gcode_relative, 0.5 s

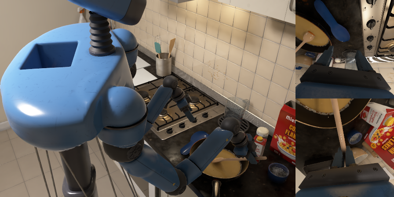R 625 46 156, 57 -5 -82, 54 77 33, 12. L 415 386 167, 49 -2 -87, 4 100 0, 70. Base. Camera 108 -810 1066, 6 84 -55, 100 -8 -2

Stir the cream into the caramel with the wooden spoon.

T1 G91 G1 X4.3 Y-5.6 Z-60.3 A12.6 B10.0 C1.4 S0.2
